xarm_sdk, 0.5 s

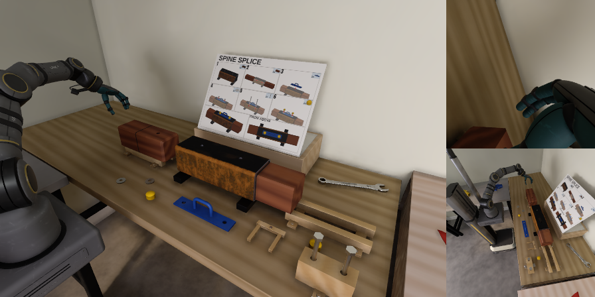R 550 313 984, 5 -42 -91, 99 11 0, 56, tips 13 5 105, 17 74 105, 4 73 105. Base. Camera -23 -618 1348, 71 51 -48, 57 -82 -2
arm.set_servo_cartesian([549.8, 312.5, 983.9, 179.9, 24.9, 96.3])
arm.set_gripper_position(587)
arm.move_thumb(12.5, 5.3, 104.6)
arm.move_index(17.4, 73.6, 105.4)
arm.move_middle(3.5, 73.5, 105.3)
base.move(0.0, 0.0, 0.0)

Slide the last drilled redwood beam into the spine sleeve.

arm.set_servo_cartesian([546.7, 306.0, 938.9, 180.2, 25.3, 96.6])
arm.move_thumb(12.6, 5.0, 104.6)
arm.move_index(17.4, 73.1, 105.3)
arm.move_middle(3.5, 73.1, 105.3)
base.move(0.0, 0.1, 0.0)
